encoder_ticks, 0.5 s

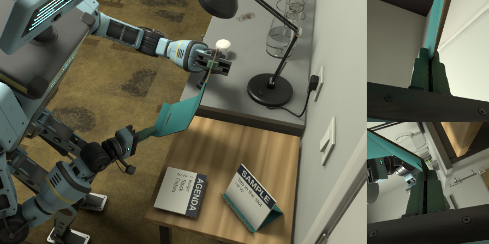R joints 37 25 -38 131 29 -34 -83, 439 4 846, 59 79 -13, -22 0 -98, 2. L joints 76 31 -36 83 -7 54 93, 598 127 1058, 10 -79 61, 99 0 -16, 2. Torso joints 334. Base. Camera 739 -750 1807, -17 64 -75, 97 26 1
2469,2336,1616,3540,2378,1660,1108,2,2915,2402,1634,2990,1969,2660,3105,2,334,0,0,2048

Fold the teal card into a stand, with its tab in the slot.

2512,2311,1656,3540,2462,1489,1212,0,2882,2398,1692,3079,1886,2848,2866,0,335,0,0,2048
